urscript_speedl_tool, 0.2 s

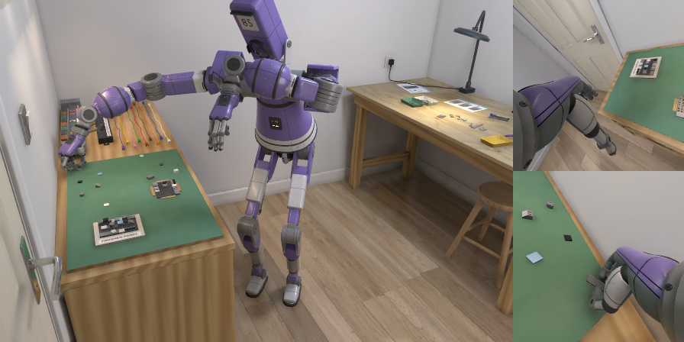R -710 758 1496, 0 100 0, -55 0 -83, 10, tips 17 29 106, 18 65 107, 7 43 74, -10 40 66. L -114 516 1228, 0 100 0, 31 0 95, 96, tips 15 12 123, 21 -106 124, 4 -106 125, -13 -107 122. Base. Camera 766, 0 46 89, 100 0 0

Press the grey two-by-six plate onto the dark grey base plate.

speedl(in_tool([0.000, 0.000, 0.000, 0.00, 0.00, 0.00]), a=5) # right
rq_move(243) # right
set_thumb([0.000, 0.000, 0.000]) # right
set_index([0.000, 0.000, 0.000]) # right
set_middle([0.000, 0.000, 0.000]) # right
set_ring([0.000, 0.000, 0.000]) # right
speedl(in_tool([0.000, 0.000, 0.000, 0.00, 0.00, 0.00]), a=5) # left
rq_move(0) # left
set_thumb([0.000, 0.000, 0.000]) # left
set_index([0.000, 0.000, 0.000]) # left
set_middle([0.000, 0.000, 0.000]) # left
set_ring([0.000, 0.000, 0.000]) # left
set_base([0.000, 0.000, 0.00])
